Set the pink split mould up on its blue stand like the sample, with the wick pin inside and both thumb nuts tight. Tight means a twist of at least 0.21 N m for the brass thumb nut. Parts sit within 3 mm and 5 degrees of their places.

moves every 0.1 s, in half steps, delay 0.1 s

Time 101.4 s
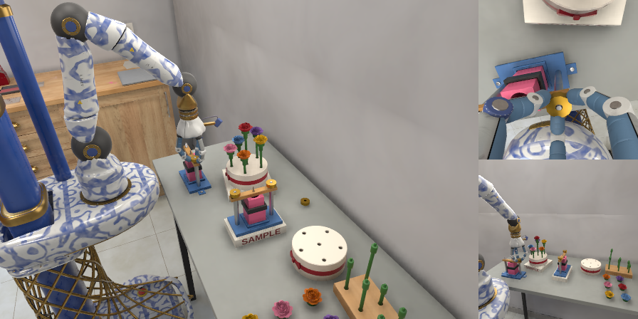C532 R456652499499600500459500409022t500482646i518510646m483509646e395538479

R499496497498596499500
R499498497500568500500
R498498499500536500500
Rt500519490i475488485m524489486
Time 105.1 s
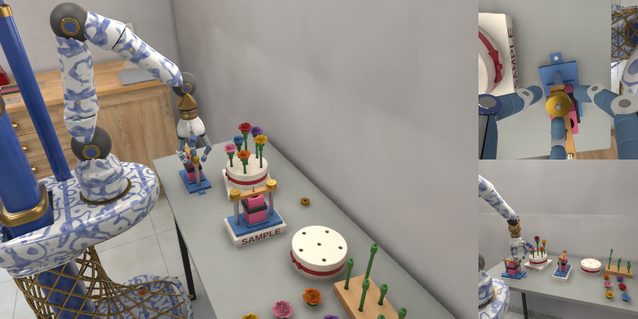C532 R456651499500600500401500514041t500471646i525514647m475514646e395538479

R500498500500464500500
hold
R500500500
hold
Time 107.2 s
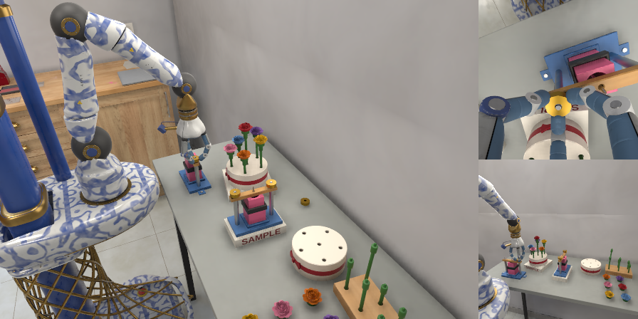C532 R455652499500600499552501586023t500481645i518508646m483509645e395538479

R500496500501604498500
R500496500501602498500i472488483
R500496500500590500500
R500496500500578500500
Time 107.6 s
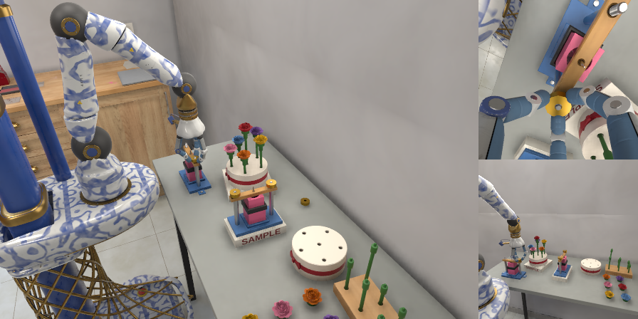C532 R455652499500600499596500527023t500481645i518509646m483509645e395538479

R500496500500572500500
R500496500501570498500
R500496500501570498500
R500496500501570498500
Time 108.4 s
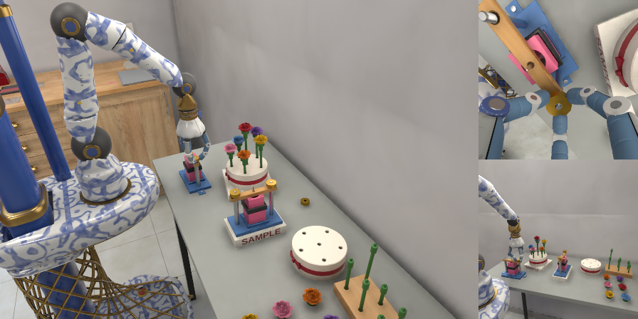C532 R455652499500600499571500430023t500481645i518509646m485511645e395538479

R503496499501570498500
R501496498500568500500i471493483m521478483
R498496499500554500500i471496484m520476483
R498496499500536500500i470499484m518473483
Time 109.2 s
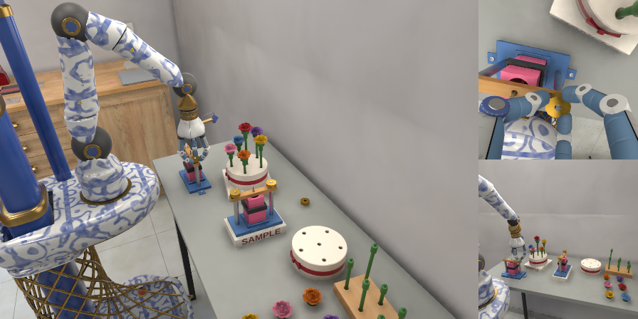C532 R456652499500600500507500400022t500481645i518503645m488516645e395538479

hold
Rt501519489i470502484m516468481
hold
Rt501512494i481498491m512479490
R497498501t500502499i497499499m502497499
R497496501t500499500i501500500m500501500
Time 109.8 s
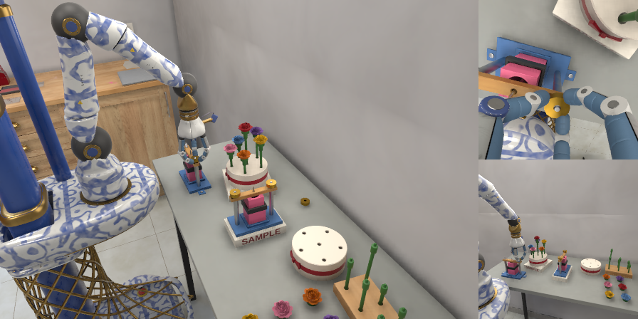C532 R456652499500600500515500401022t500480645i516506645m486514645e395538479

R497496501t500499500i501501500m499501500
R498490499t500499500i500501500m498500500
R500478500t500498500i501501499m497500500
R502464497500500500500t500492501i506506500m492501500
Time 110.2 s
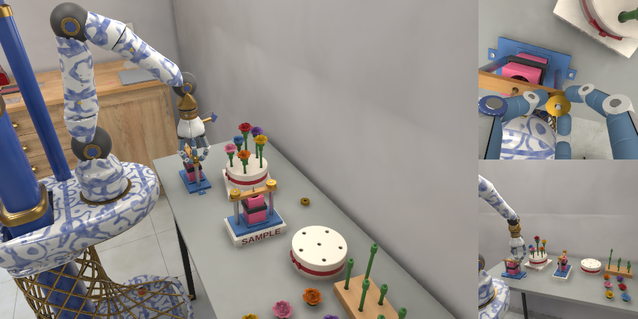C532 R456651499500600500514500401027t500478645i520506646m485517646e395538479

R510452487500496500500i507507500m491500500
R522450471500492500500i505507501m492499501
R539456446500486500500
R556466429500478500500
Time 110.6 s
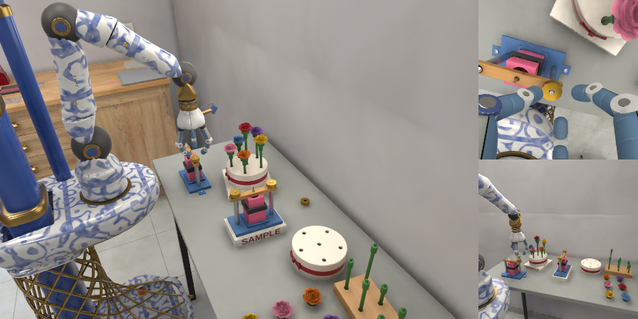C532 R459641495500600500518500402042t500471646i525513646m476516646e391538477

R574476418499468502500
R587484419497458501500
R597494427498446499500i501501500m499499500
R601500439498436499500
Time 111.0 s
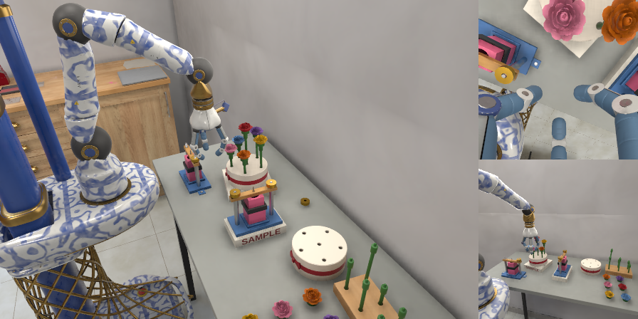C532 R472636481499600500538501408043t500470646i526514646m475516647e399539478

R605508453498430499500m499500500
R604514466498426499500
R602518477498424499500
R598520484499424497500
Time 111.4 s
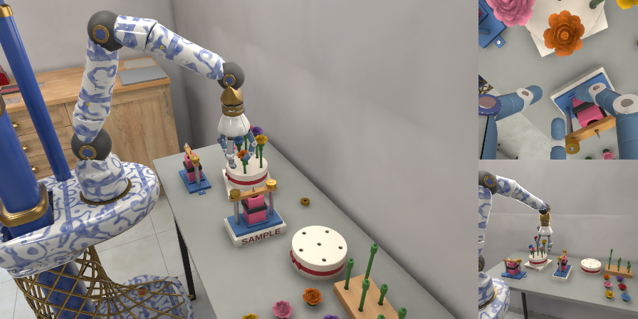C532 R494637470499600500577501437044t500470646i526515646m474515647e419545478

R598524488501422498500
R595528493501422498500
R594534498501424498500
R593540504499424497500
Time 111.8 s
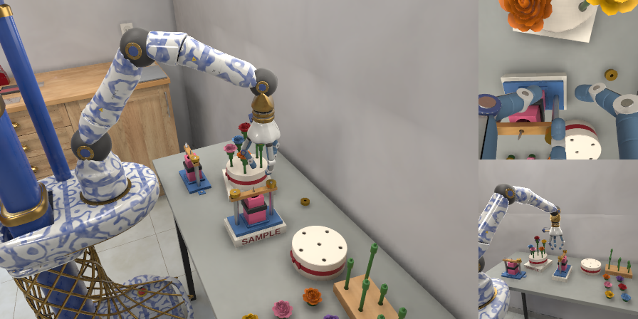C532 R514642467499600500599501487044t500470646i526515646m474515647e437556475

R590550509499424497500
R585560513501424498500
R579574519501424498500
R568584522499434497500
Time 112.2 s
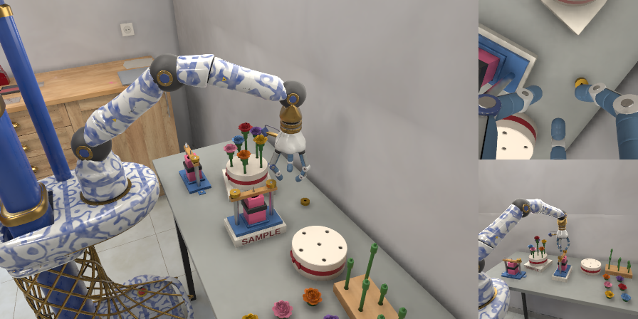C532 R535654468499600500588501547044t500470646i526515646m474515647e457579471

R549586520499452497500
R529578515499472497500
R513558510501488498500
R504536505
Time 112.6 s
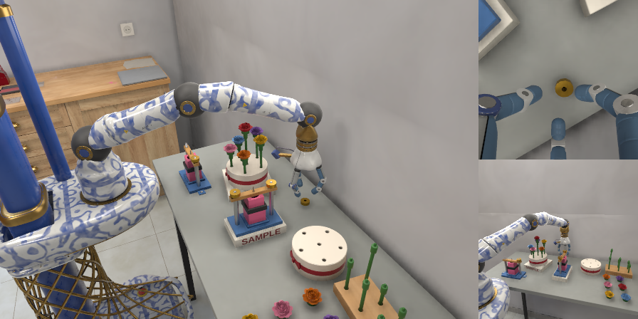C532 R543669471499600500571501571044t500470646i526515646m474515647e464591472

R502516501
hold
hold
hold
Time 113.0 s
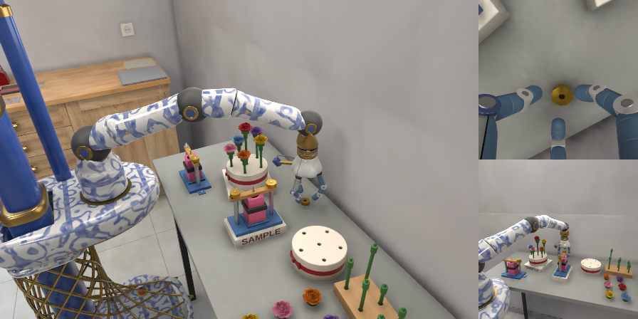C532 R544674471500600500570500572044t500470646i526515646m474515647e465594472

R499500502
R502504504500498500500
R504508505
R504510505
R502508504
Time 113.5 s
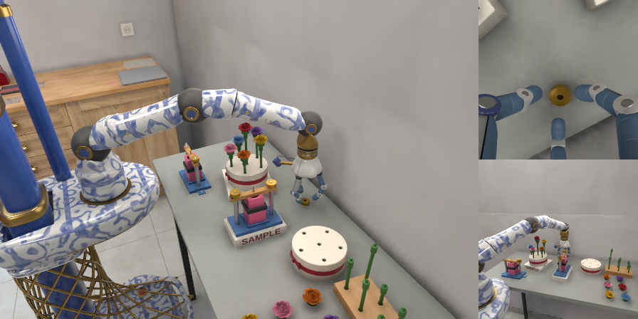C532 R544675472499600500569500572044t500470646i526515646m474515647e465595472

R501510503
R502512501
R500512500
R500512500
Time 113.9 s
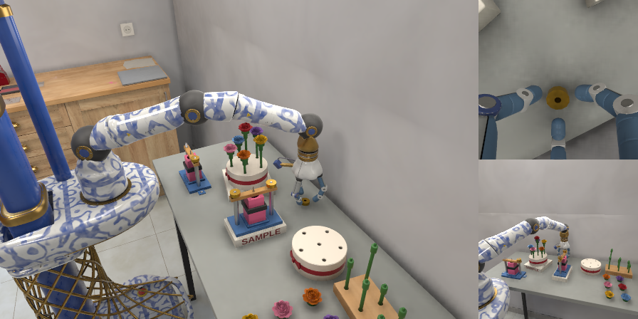C532 R545677473500600500569500572044t500470646i526515646m474515647e465596472

R500512500
R500512500
R500508500
hold
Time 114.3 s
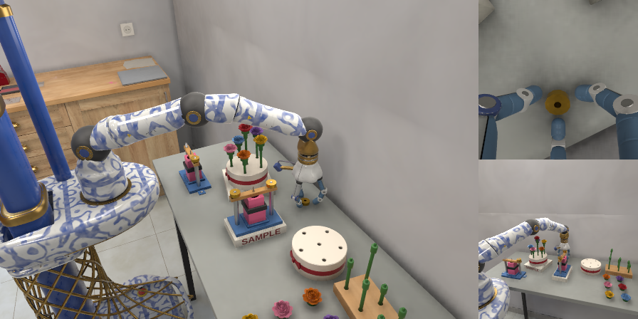C532 R545680473500600500569500572044t500470646i526515646m474515647e466597472

hold
Ri499500501m502499500
Rt500506501i494497501m507496500
Rt500511500i490494500m511494500
Rt500512500i489493500m511494500
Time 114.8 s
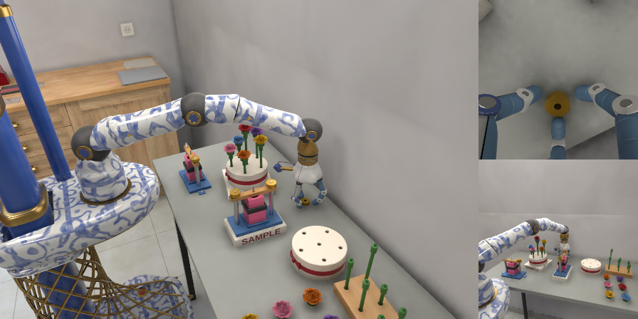C532 R545680473500600500569500572038t500473647i524514647m477513647e466598472

Rt500502499i496498498m503498498
Rt500505497i492496495m508494495
Rt500511494i485492491m515490491
R498500499t500515493i483491491m518489490
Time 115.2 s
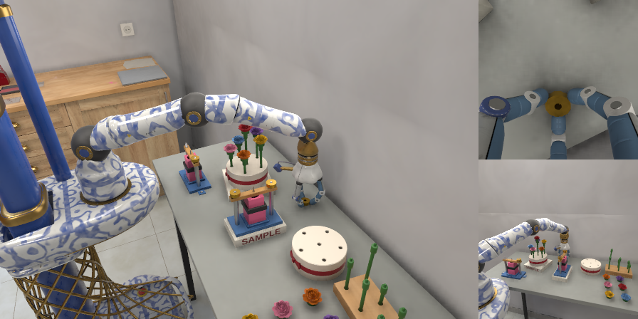C532 R545680473500600500569500572026t500478646i518510646m482511646e466598472

hold
R500488500i485491492
R500472500500498500500t500513494
R490450501500492500500
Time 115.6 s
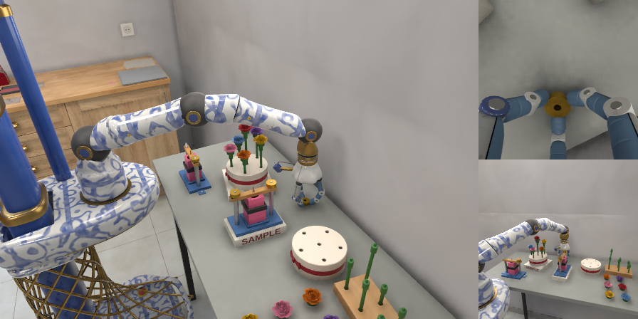C532 R545680473500600500569500572023t500480646i516509645m483510646e466597472

R478434498500484500500
R456418495500470500500
R437412493499456502500
R422410491499448502500
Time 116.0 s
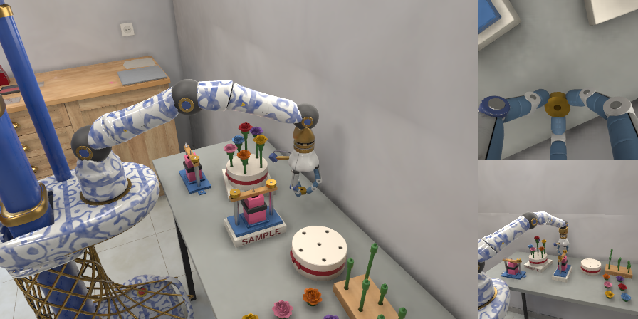C532 R540667472500600500560500580023t500480646i517509645m483510646e461585471

R414414488499442502500
R408420487501438503500
R404426485501436503500
R401432486501434503500i485492493m516488491
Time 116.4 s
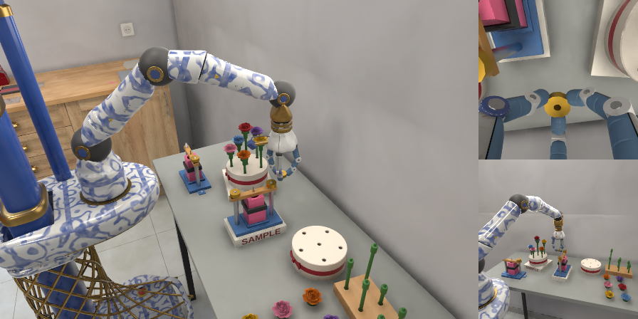C532 R523649470501600500523500597023t500480646i517509645m483510646e444563468

R398436488499432502500
R394444495499430502500
R391452503500428504500
R395464517500426504500
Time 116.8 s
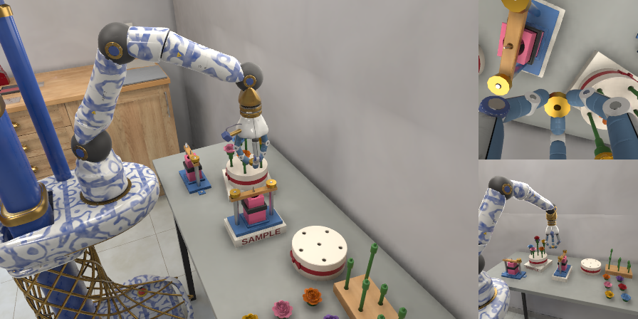C532 R501636468501600500474501597023t500480646i516509645m483510646e423547466

R402474532500424504500
R408484553501424503500
R415494568501426503500
R420502583501426503500t500514494i487491493m517489490
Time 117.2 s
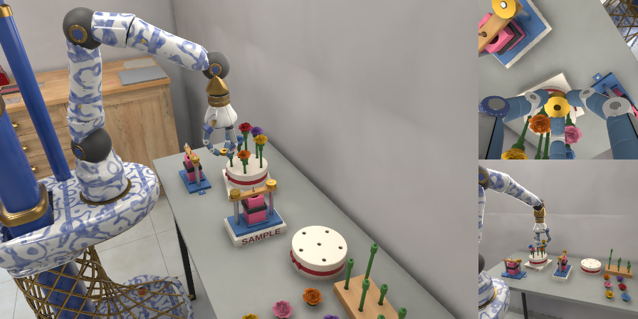C532 R478630476501600500424501565023t500480646i516510645m482509646e399539474

R424508592501426503500
R428512597501430503500
R432514599501434503500
R434518600501438503500
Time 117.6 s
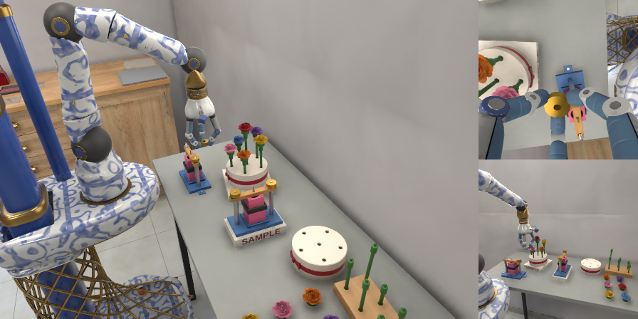C532 R462632495500600499402500519023t500479646i516509645m483510646e388538480

R435520601502442501500
R438522600502448501500
R439526599502454501500
R449532586503464502500
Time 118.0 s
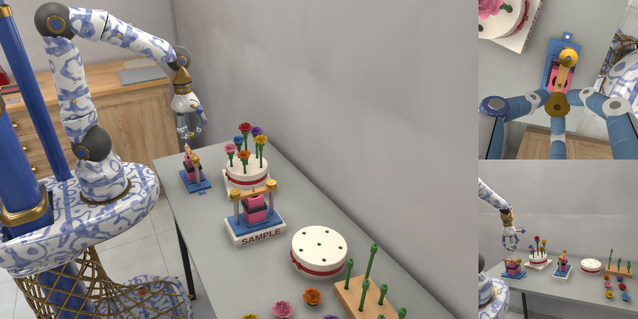C532 R449637515500600498402500479023t500479646i517509645m483510646e384538482

R459536569503474502500
R475536546502486501500
R488532523502494501500
R498520508
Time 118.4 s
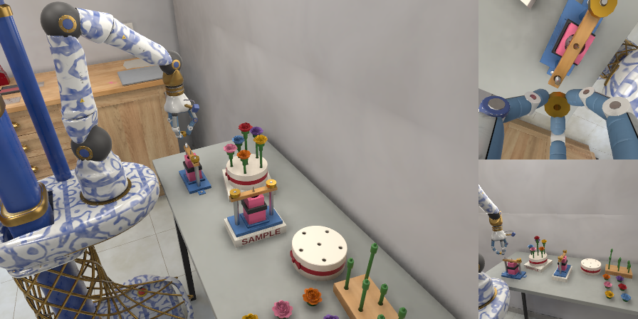C532 R442643527500600499407500464023t500479646i517509645m483510646e389538482

R499508502
hold
Rt499514493m516488490
hold
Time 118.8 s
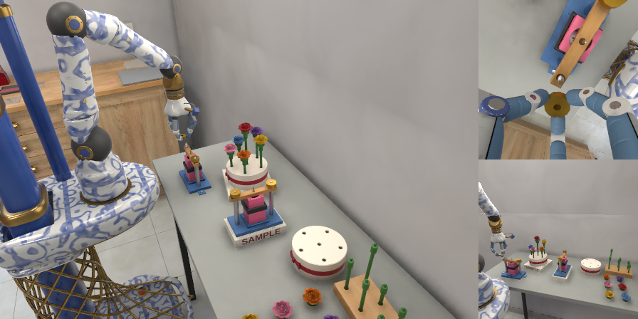C532 R441646528500600500407500463023t500479646i517509645m483510646e391538482

R502500497
R507502492
R508502491
R508502491
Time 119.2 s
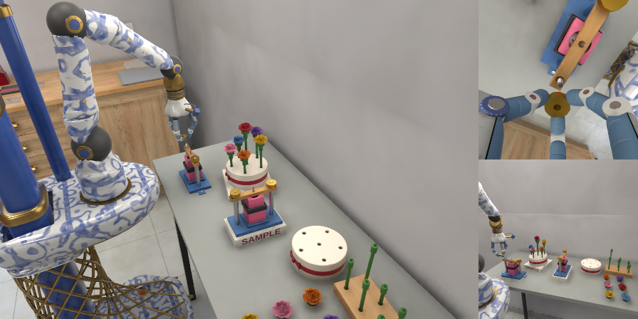C532 R442646527500600500407499463023t500479646i516509645m483509646e391538482

R506500490
R508500491
R508502491
R508502491
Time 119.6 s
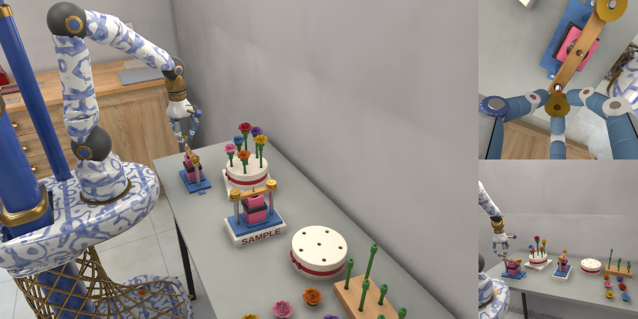C532 R444647524500600500407499463023t500479646i516509645m483509646e392538482

R507502492
hold
R501504498
R500504500
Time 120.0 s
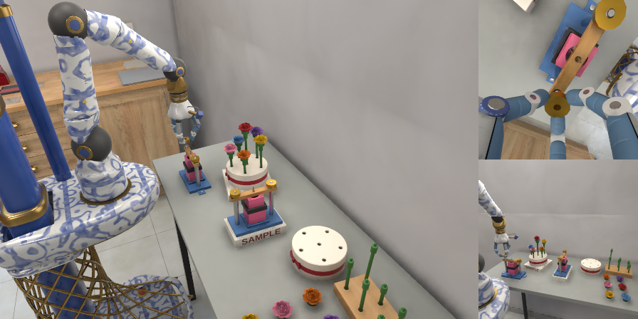C532 R445647523500600500407500463023t500479646i516509645m483509646e393538482

R500506500
R500506500
R500508500
R500508500
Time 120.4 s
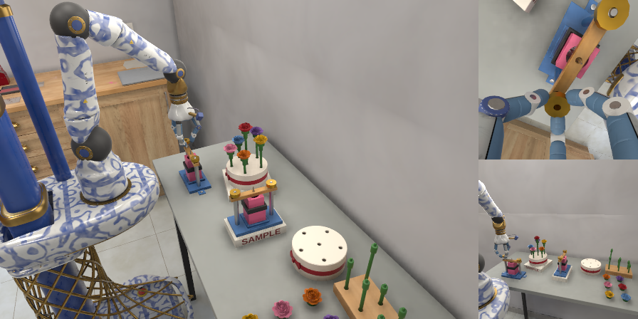C532 R445649523500600500407500463023t500479646i516509645m483509646e394538482

R500508500
R500508500
R500506500
R498506499t499515493i488491493m516487490
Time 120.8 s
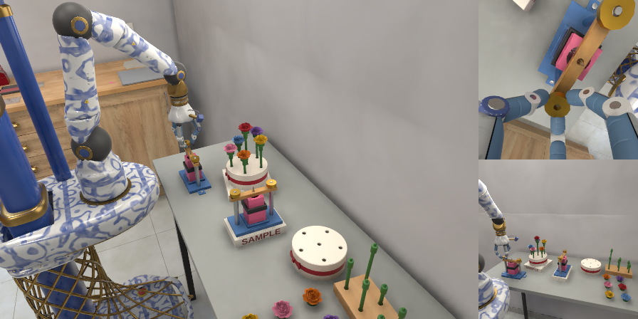C532 R445650524500600500407500463023t500480646i516509645m483509646e395539482

hold
R501504498
R500500500
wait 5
R501500498500522500500t499518491i485490491m519486487
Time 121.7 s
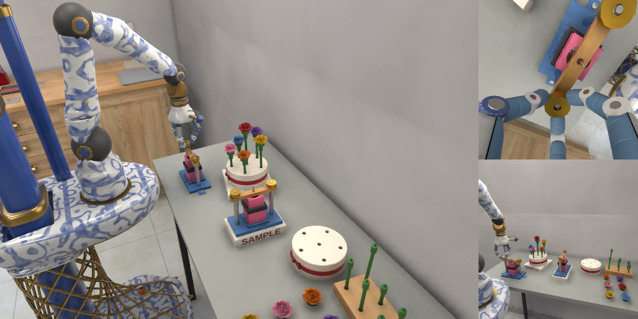C532 R445651524500600500407500463023t500480646i517509645m483509646e396539482

R501500498500548500500t499522488i479487487m524483483
R501500498500578500500t499522487i478486486m525482482
R501500498500600500500t499522487
R500500500500612500500t499522488
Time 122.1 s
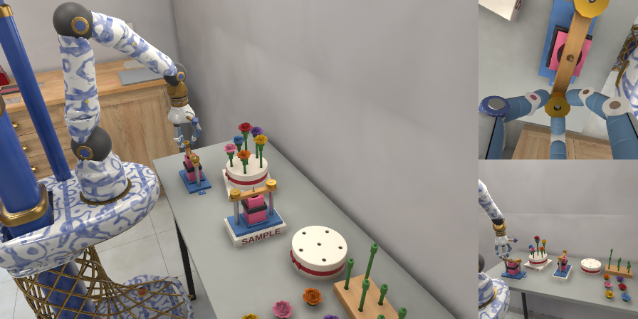C532 R445651524500600500400500494023t500480645i516509645m483510646e396539482

R501500498500614500500
R501500498500614500500
R501500498500614500500
R501500498500614500500
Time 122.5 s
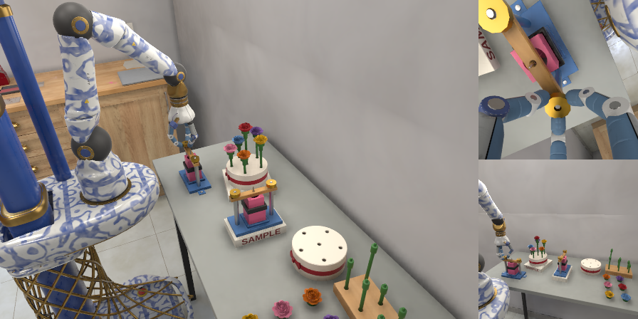C532 R445651524500600500427500569022t500480645i516509645m483510646e396539482

R501500498500614500500
R501500498500614500500t499522488m525481481
R501500498500614500500
R499500497500614500500
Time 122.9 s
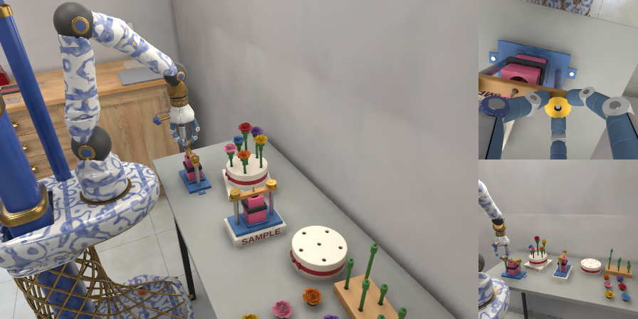C532 R445651524500600500512500599022t500481645i517509645m483510645e396539482

R499500497500616500500
R499500497500616500500t499522488i478487486m525480481
R499500497500614500500
R499500497500614500500
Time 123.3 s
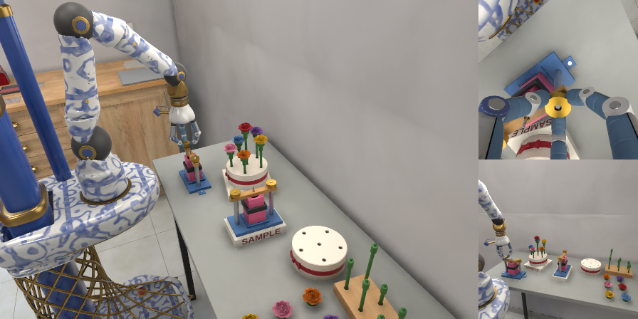C532 R445651524500600499582500558022t500481645i517509645m483510645e396539482

R499500497500614500500
R499500497500614500500
R499500497501614498500
R499500497501614498500t499521489i478488487
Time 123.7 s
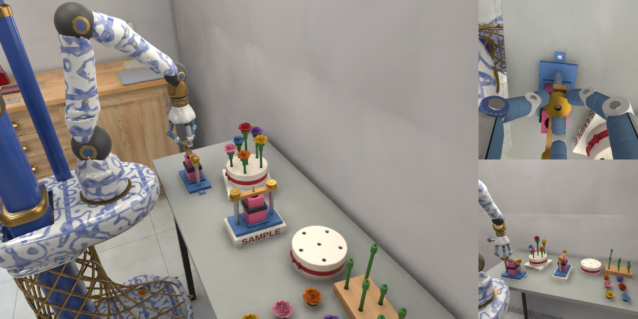C532 R445651524500600499599500489022t500480645i517509645m484510645e396539482

R499500497500614500500
R498500499502614501500
R498500499500614500500
R498500499500614500500t499522488
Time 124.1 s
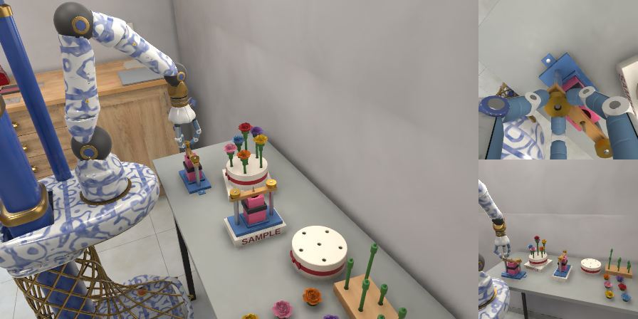C532 R445651524500600500559500420023t500480645i517509646m484510645e395539482

R498500499500616500500
R498500499500616500500t499521489m524480481
R500500500500610500500t499521489
R500500500500590500500t499521488
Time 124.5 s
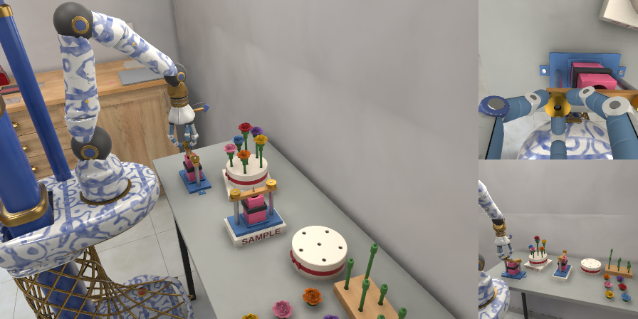C532 R445651524499600500470500404023t500480645i517509645m484510645e395539483

R500500500500564500500t499522488
R500500500500534500500
R500500500500512500500
hold
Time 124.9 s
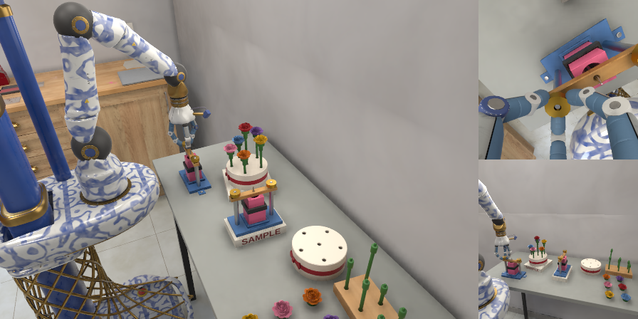C532 R445651524499600500436500423023t500480645i517509645m483510645e395539483

hold
R500500500500494500500t499511495i489494494m513489492
R500500500500482500500t500499500i499500500m501500500
R500500500500460500500i501500500m499500500
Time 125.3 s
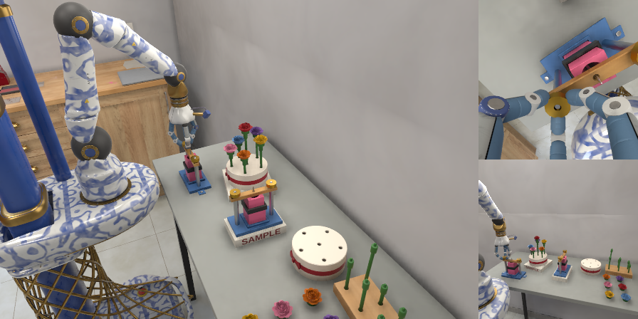C532 R445651524499600500437500423023t500480645i517509646m483510645e395539483

R500500500500434500500t500499500i502500500m499501500
R500500500500408500500t500499500i502500500m499501500
R500500500500390500500t500498500i502501500m499501500
R500500500500382500500t500494500i506503500m495503500
